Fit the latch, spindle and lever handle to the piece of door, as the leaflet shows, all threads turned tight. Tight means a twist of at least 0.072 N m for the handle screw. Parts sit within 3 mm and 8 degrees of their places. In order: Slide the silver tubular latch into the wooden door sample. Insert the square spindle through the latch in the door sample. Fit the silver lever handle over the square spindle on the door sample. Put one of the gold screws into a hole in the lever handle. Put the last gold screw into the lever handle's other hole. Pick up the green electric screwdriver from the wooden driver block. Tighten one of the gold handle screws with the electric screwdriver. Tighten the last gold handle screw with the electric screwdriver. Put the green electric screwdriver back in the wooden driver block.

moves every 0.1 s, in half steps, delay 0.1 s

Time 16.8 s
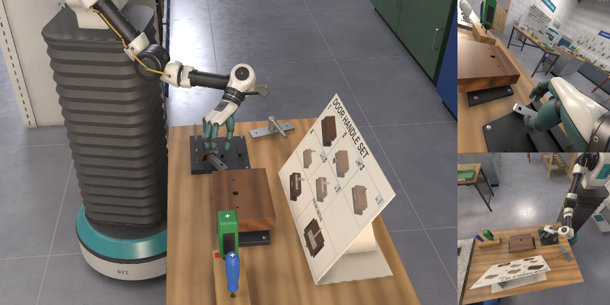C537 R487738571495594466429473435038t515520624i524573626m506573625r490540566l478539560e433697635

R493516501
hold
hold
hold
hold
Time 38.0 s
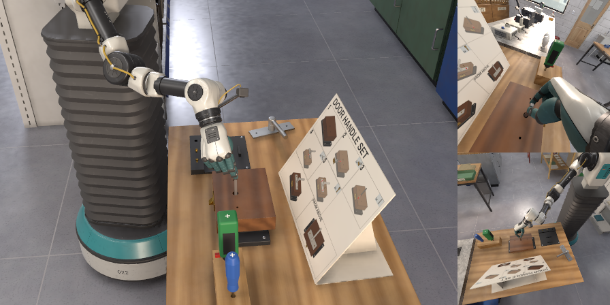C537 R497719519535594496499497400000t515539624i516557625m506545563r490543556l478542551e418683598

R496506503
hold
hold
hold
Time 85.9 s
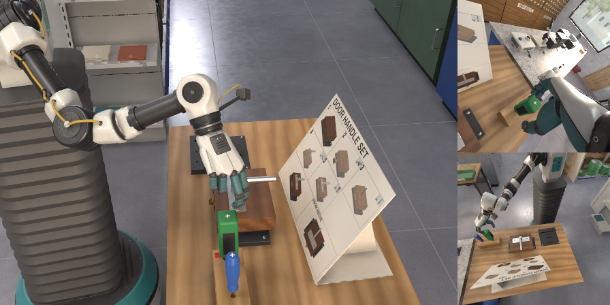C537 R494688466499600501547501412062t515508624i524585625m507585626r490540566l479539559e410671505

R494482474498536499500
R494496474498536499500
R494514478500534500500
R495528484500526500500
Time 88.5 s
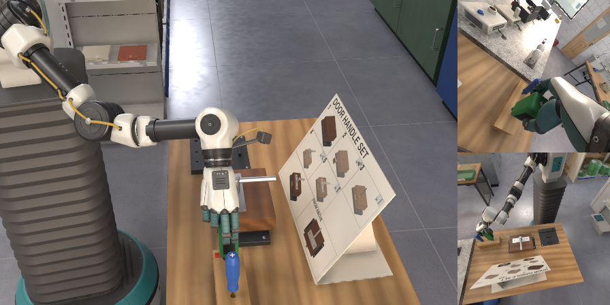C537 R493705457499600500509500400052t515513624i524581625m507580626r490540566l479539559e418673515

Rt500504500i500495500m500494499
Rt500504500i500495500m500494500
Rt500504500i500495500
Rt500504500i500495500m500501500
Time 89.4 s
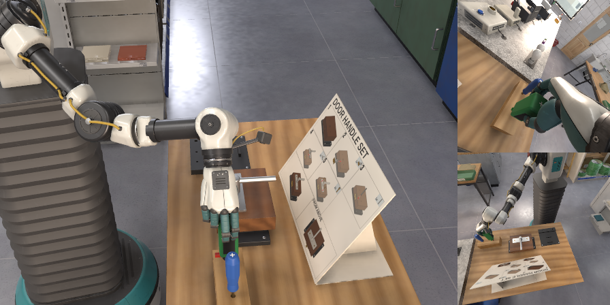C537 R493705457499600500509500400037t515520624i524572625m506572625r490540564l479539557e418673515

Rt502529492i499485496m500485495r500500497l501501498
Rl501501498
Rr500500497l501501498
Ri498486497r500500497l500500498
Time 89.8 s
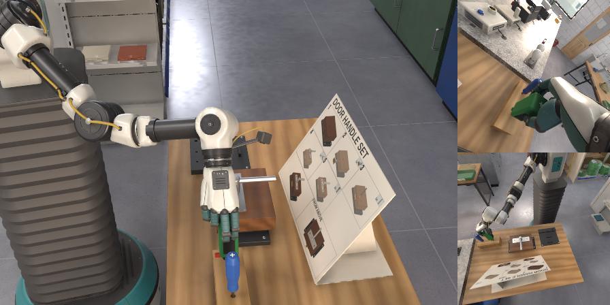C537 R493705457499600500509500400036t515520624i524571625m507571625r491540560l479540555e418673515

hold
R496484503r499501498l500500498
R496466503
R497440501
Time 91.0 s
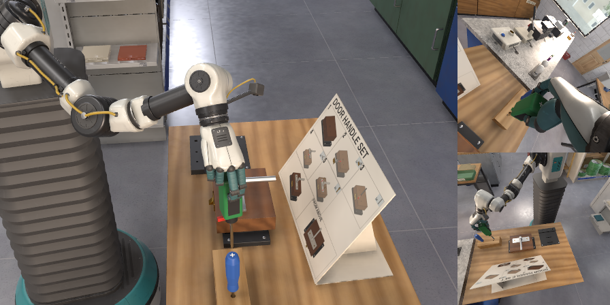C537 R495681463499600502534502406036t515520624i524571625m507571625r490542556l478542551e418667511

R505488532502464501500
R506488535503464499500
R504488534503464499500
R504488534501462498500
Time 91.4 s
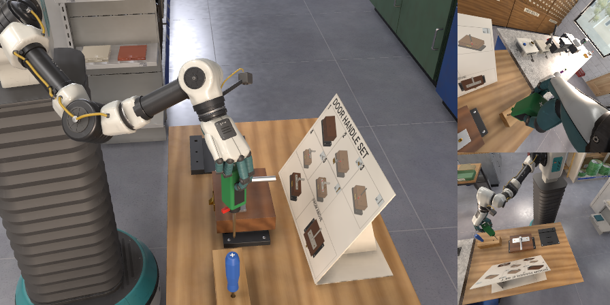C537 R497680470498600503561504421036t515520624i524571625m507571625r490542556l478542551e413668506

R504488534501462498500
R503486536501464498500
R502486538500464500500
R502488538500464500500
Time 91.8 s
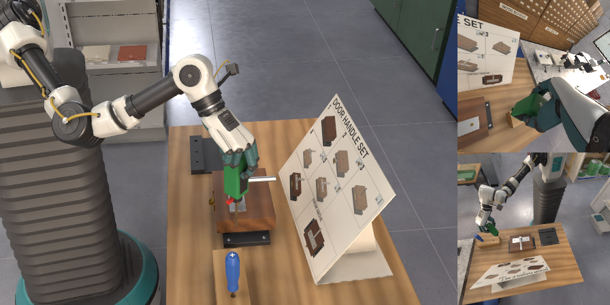C537 R498679476498600503578503438036t515520624i524571625m507572625r490542556l478542551e409668503

R501488539501462498500
R501486539499464497500
R500486538498464499500
R500488538498464499500
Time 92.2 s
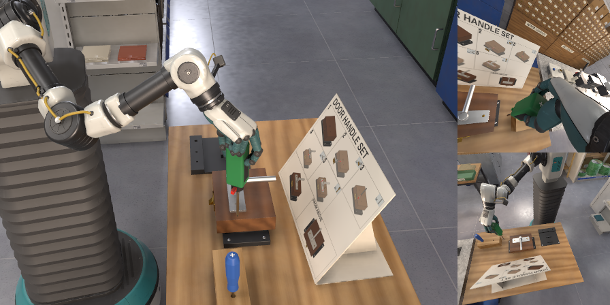C537 R499677485498600501593502465036t515520624i524571625m507571625r490542556l478542551e406666499

R499488540499464497500
R499488543499462497500
R498486542498464499500
R497488544498464499500
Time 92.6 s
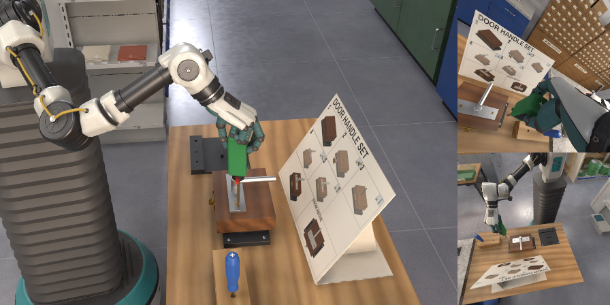C537 R499676494499600499600501491036t515520624i524571625m507571625r490542556l478542551e404665498

R497490544498464499500
R495496543499464497500
R494506540501466498500
R493518530500474500500
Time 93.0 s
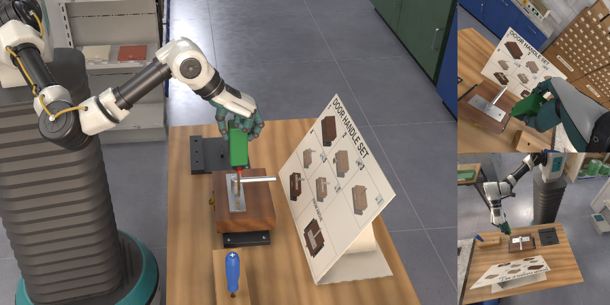C537 R499676502500600498598500518036t515520624i524571625m507571625r490542556l478542551e404665497

R496526520500484500500
R497522510
R498508504
hold
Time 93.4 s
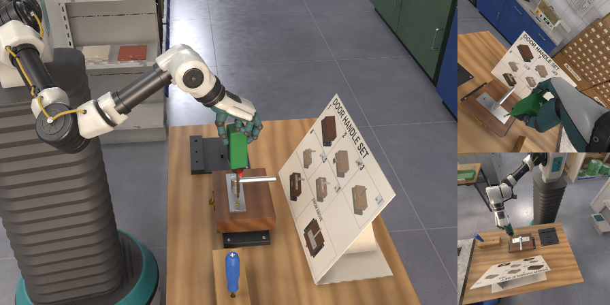C537 R499681505500600498597500525036t515520624i524571625m507571625r490542556l478542551e402666497

hold
hold
R496498503
R495504504499500502500
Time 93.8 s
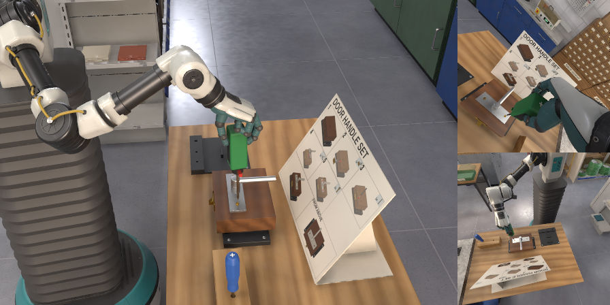C537 R499682505500600498597500525036t515520624i524571625m507571625r490542556l478542551e402666497

hold
R498498504
hold
hold
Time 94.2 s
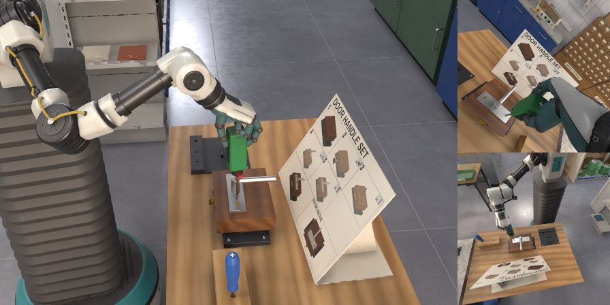C537 R498683505499600498597501525036t515520624i524571625m507571625r490542556l478542551e402667497

R496496503
R498500504
R498504504
R498506504
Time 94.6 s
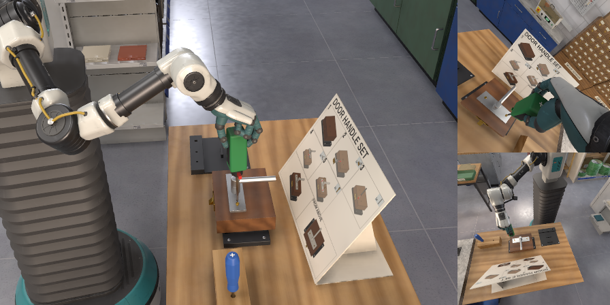C537 R499684505499600498597501525036t515520624i524571625m507571625r490542556l478542551e402667497

R496506503
R496506503
R497506501
R497508501
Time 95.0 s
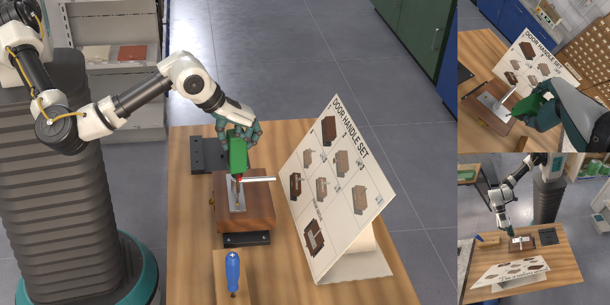C537 R498685505500600498597501525036t515520624i524571625m507571625r490542556l478542551e402668497

hold
R499508502
hold
R499508502
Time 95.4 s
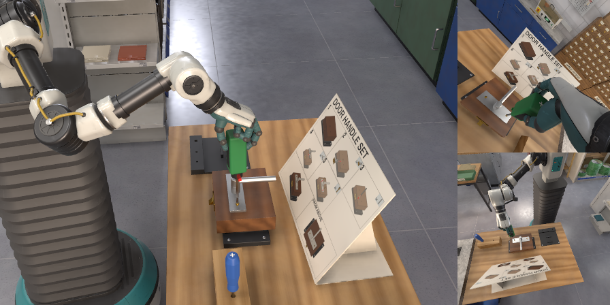C537 R498686505500600498597500525036t515520624i524571625m507571625r490542556l478542551e401668497

hold
hold
R499508502
hold
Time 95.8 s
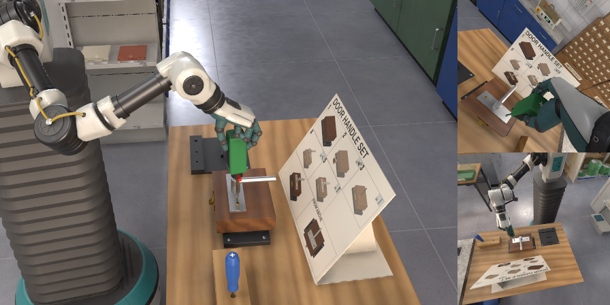C537 R498686505500600498597500525036t515520624i524571625m507571625r490542556l478542551e401668497

hold
hold
hold
R498508504
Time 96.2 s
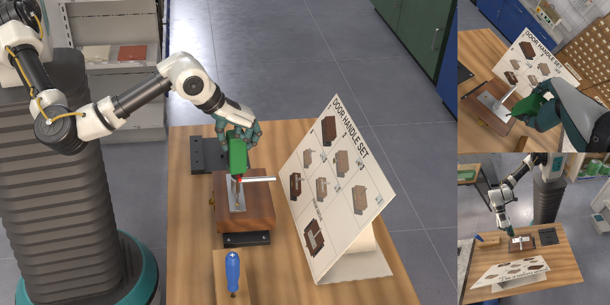C537 R498686505500600498597501525036t515520624i524571625m507571625r490542556l478542551e401668497

hold
R499508502
hold
R499510502
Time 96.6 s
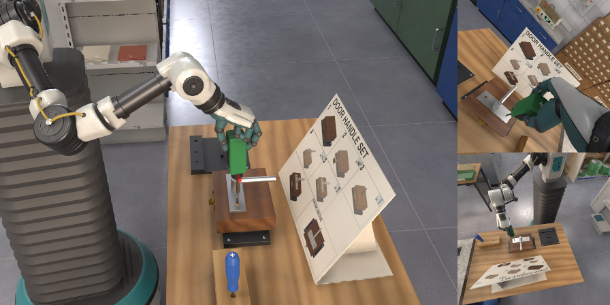C537 R498686505500600498597500525036t515520624i524571625m507571625r490542556l478542551e401668497

hold
hold
hold
hold
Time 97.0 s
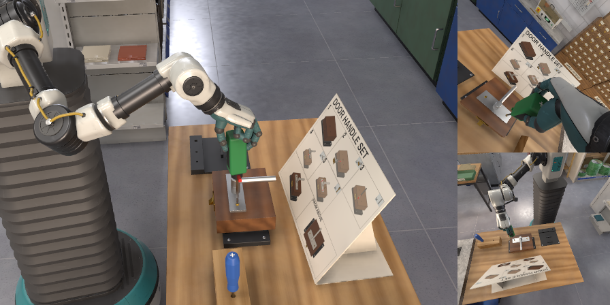C537 R498686505500600498597500525036t515520624i524571625m507571625r490542556l478542551e401668497

hold
hold
hold
R498510504
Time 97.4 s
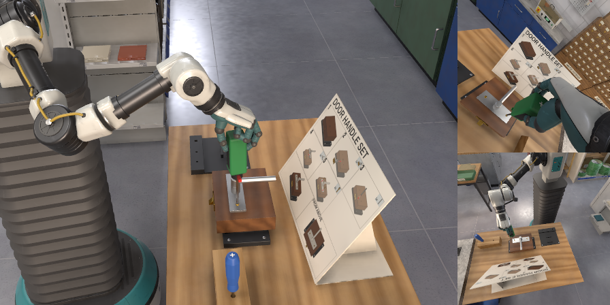C537 R498686505500600498597500525036t515520624i524571625m507571625r490542556l478542551e401668497

hold
hold
hold
hold
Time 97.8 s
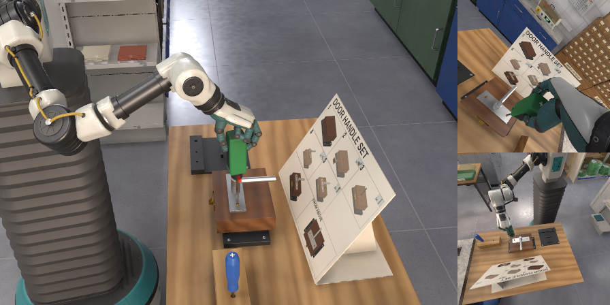C537 R498686505500600498597500525036t515520624i524571625m507571625r490542556l478542551e401668497

R499510502
hold
hold
hold
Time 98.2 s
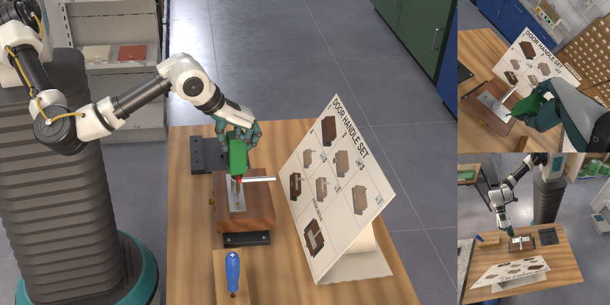C537 R498686505500600498597500525036t515520624i524571625m507571625r490542556l478542551e401668497

R499510502
hold
hold
hold
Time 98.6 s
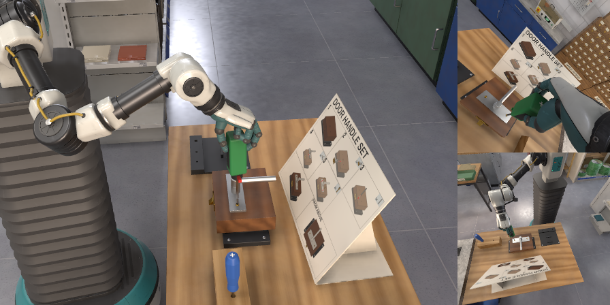C537 R498687505500600498597500525036t515520624i524571625m507571625r490542556l478542551e401668497

hold
hold
hold
hold
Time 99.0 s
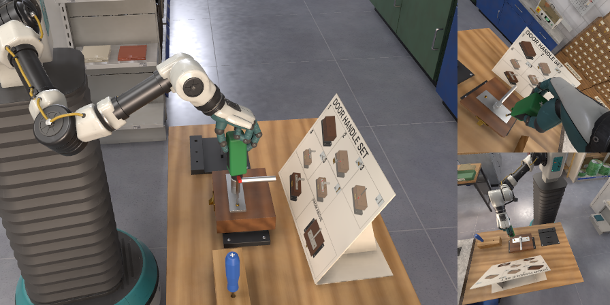C537 R498687505500600498597500525036t515520624i524571625m507571625r490542556l478542551e401668497

hold
hold
hold
hold
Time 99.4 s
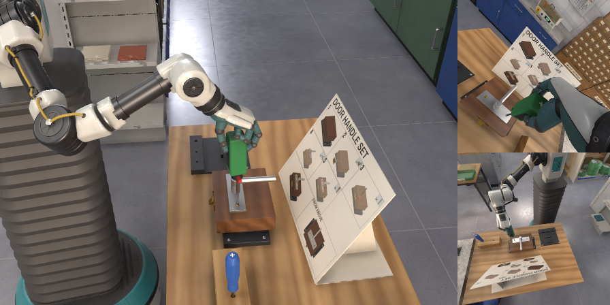C537 R498687505500600498597500525036t515520624i524571625m507571625r490542556l478542551e401668497

hold
hold
hold
hold
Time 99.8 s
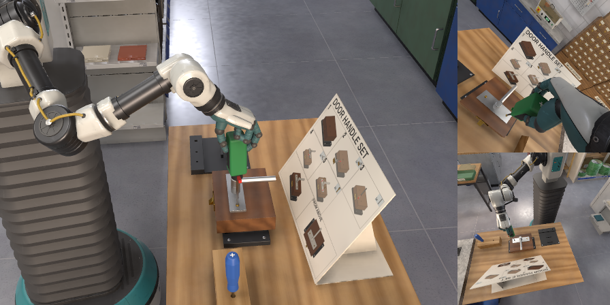C537 R498687505500600498597500525036t514520624i524571625m507572625r490542556l478542551e401668497

hold
hold
hold
Rt508529492r500501500
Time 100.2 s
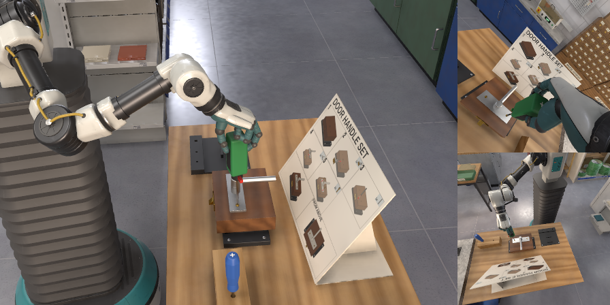C537 R498687505500600498597500525036t511520624i524570625m507572625r490542556l478542551e401668497

hold
hold
Rt511529492
hold
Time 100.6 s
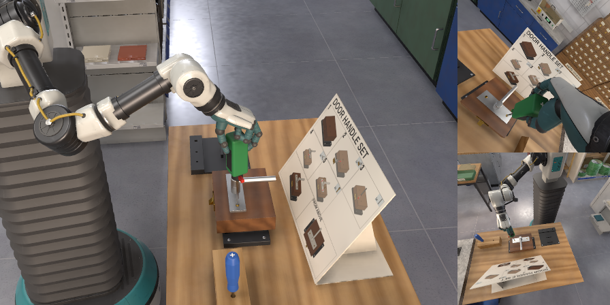C537 R498687505500600498597500526036t508521624i524569625m508573625r490543556l478542551e401668497

Rt516529492m498483495
hold
Rt521530491m497482494
R498506499499504502500
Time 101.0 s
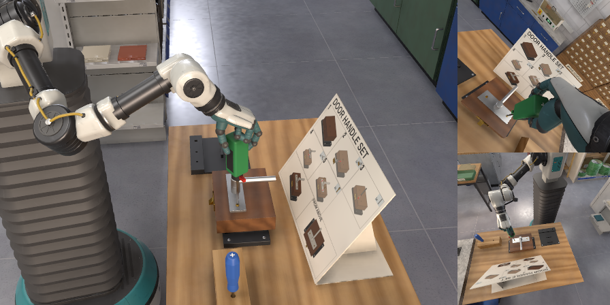C537 R498687506500600498596500527035t505521623i524568625m509573625r490543556l478542551e401668497

Rt523530491
R498508499
hold
hold
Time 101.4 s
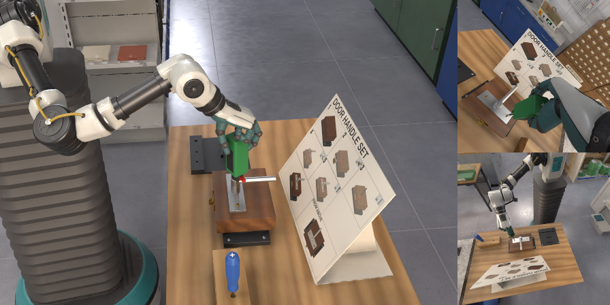C537 R498687505501600498596500528035t506521623i524568625m508573625r490543556l478542551e401668497

hold
R499508502
hold
hold
R499506502499498502500
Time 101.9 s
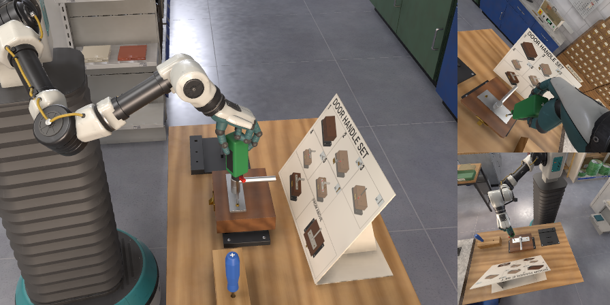C537 R498687505501600498596500527035t506520624i524568625m508573625r490543556l478542551e401668497

R499502502499490502500t522531491i497488497m497481494
R499498502502482501500
R499494502502474501500
R498492504500468500500
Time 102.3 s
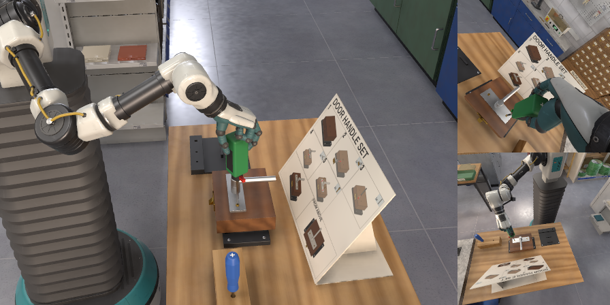C537 R498687505501600498592500539036t511520624i523569625m507572625r490543556l478542551e402667497

R498490504500466500500t517531490i498487496m498484494
R497490505500466500500
R497490505500466500500t513532490m499486495
R495490504498466499500
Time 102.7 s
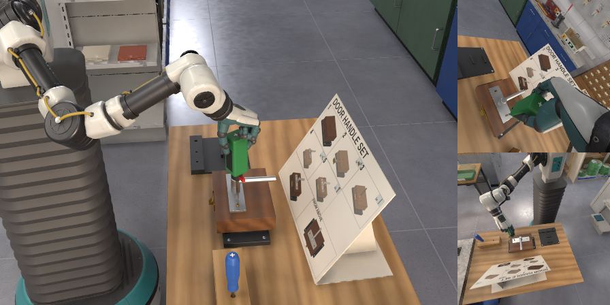C537 R499687505500600498578501563036t521519624i523571625m505570625r490543556l478542551e406666500

R496484503498466499500t506530491i499484496m500488496
R496460503500476500500t502529491m500489496
R495432504t498528491i499483495m500490496
R493424517500506500500t495528492
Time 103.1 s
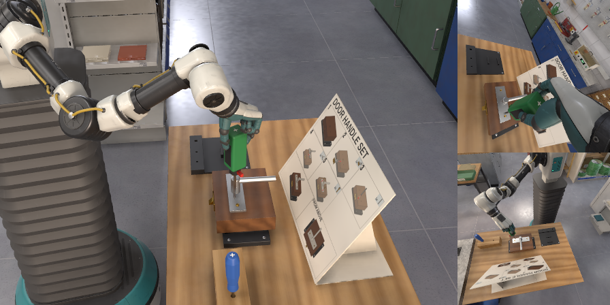C537 R499680505501600498563501578034t529521624i522572626m505567625r490543556l478542551e415663505

R494430528500518500500t494528492
R493454542500528500500t493528492
R494482553500536500500
R493500558500538500500t494528492
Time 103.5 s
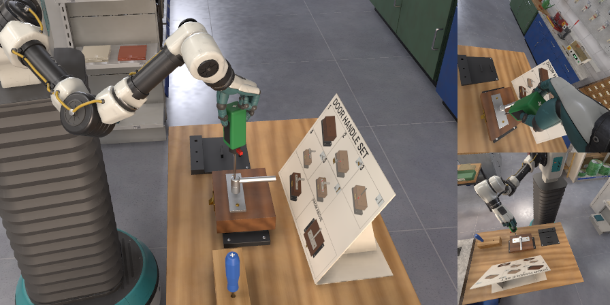C537 R498671513501600497576501565035t523520624i522572625m505569625r490543556l478542551e413664504

R493504558500538500500
R493504558502538501500t495528492i500484496
R493506558503538499500
R493516555500536500500
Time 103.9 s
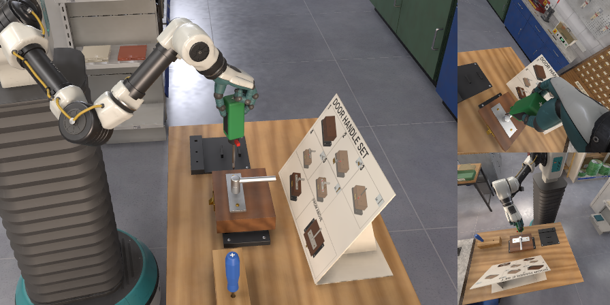C537 R497673525500600498591500541036t518520625i523572625m505571625r490543556l478542551e412672508

R494526549500532500500
R496532532500520500500
R496532516500510500500t499529491m500486495
R495518504
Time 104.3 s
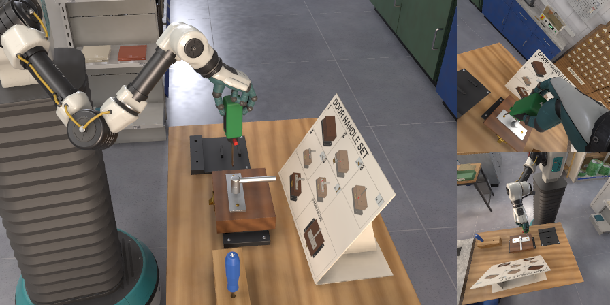C537 R497680533500600498597501525036t516520625i524571625m506571625r490543556l478542551e411681515

R496502503
hold
hold
hold
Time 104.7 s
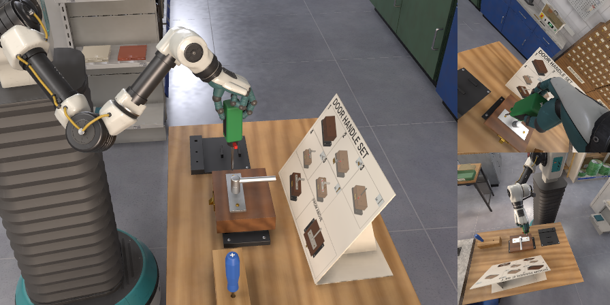C537 R496681532500600498597501525036t514520624i524571625m506571625r490543556l478542551e411681515

hold
hold
R498494504
hold
hold
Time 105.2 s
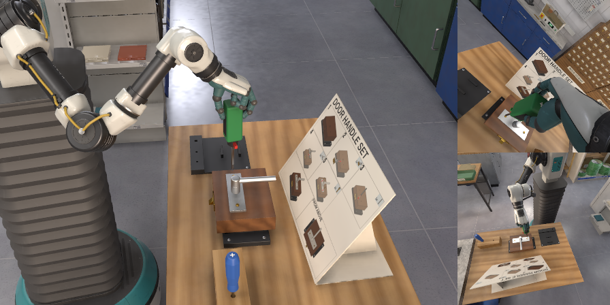C537 R497681533500600498597501525036t514520624i524571625m506571625r490543556l478542551e411681515

hold
R497500501496500498500
R496506500493500496500
R496504500
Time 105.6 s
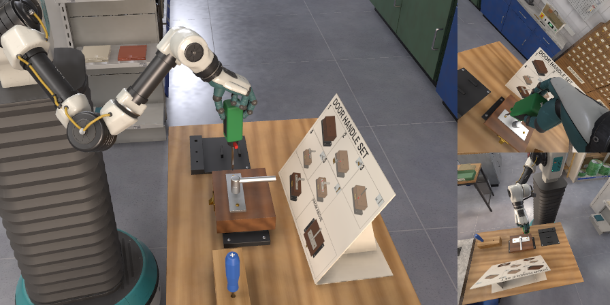C537 R497682533501600497597500525036t514520624i524571625m506571625r490543556l478542551e411682516

R496498503
hold
hold
R499498502
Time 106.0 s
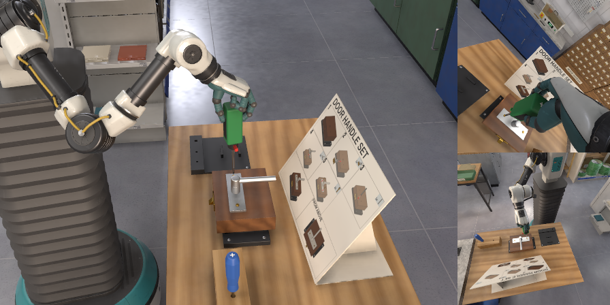C537 R496683532501600495597500525036t514520624i524571625m506571625r490543556l478542551e410683516

R499504502
R497506501
R497506501
R496506503
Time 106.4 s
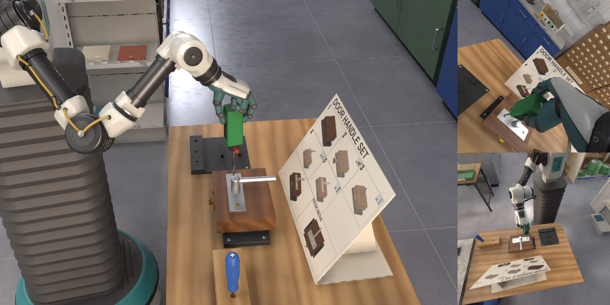C537 R497685532501600495597500525036t514520624i524571625m506571625r490543556l478542551e409684515

R496508503t503529491i498485496
R496510503
R499512502499500502500
hold
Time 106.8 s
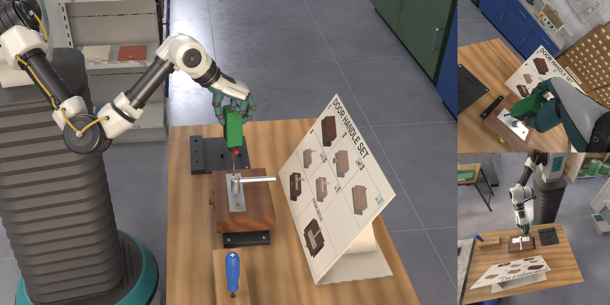C537 R496685532502600495597499525036t514520624i523571625m506571625r490543556l478542551e409684515

hold
R499512502
hold
hold
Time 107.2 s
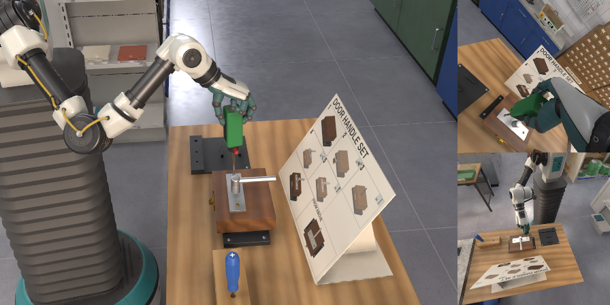C537 R497686532502600495597499525036t514520624i523570625m506571625r490543556l478542551e409684516

hold
R499512502
hold
hold
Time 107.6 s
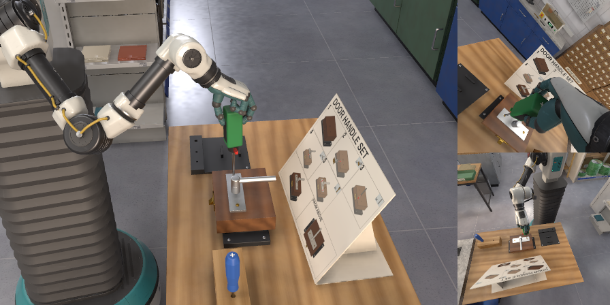C537 R497686532502600495597499525036t514520624i523570625m506571625r490543556l478542551e409684516

hold
R499512502
hold
hold
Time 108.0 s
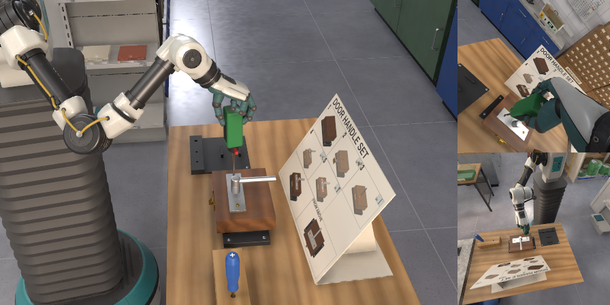C537 R497686532502600495597499525036t514520624i523570625m506571625r490543556l478542551e409684516

hold
hold
R499512502
hold
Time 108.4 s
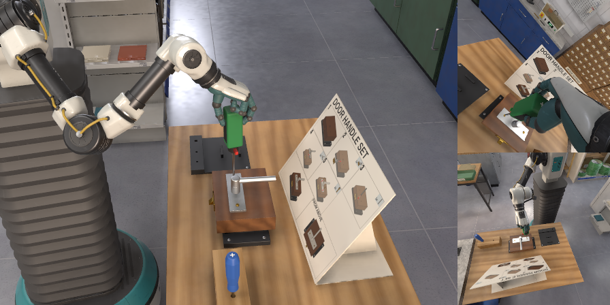C537 R497686532502600495597499525036t514520624i523570625m506571625r490543556l478542551e409684516

hold
hold
Rt504529492
R498512504
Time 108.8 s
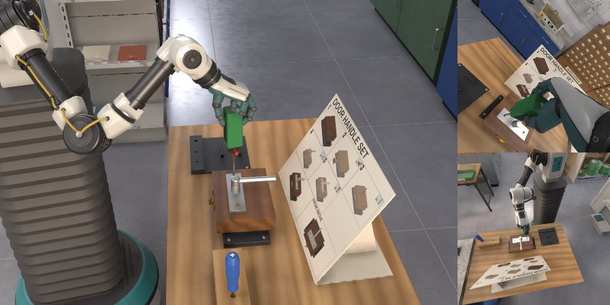C537 R497686532502600495597499525036t514520624i523570625m506571625r490543556l478542551e409684516

hold
hold
R499512502
hold
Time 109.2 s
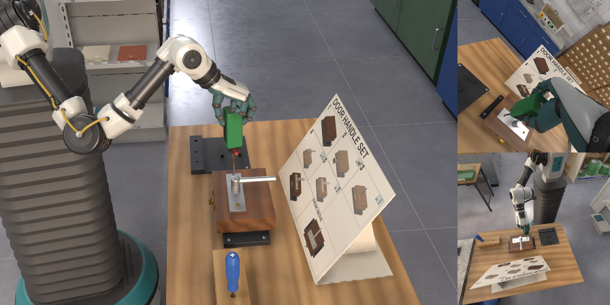C537 R496686532502600495597499525036t515520624i523570625m506571625r490543556l478542551e409684516

hold
hold
hold
hold
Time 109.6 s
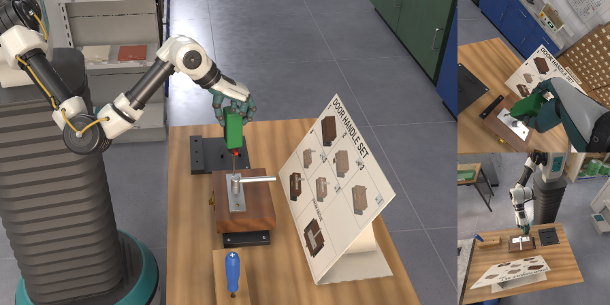C537 R497686532502600495597499525036t515520624i523570625m506571625r490543556l478542551e409684516

R499512502
hold
hold
hold
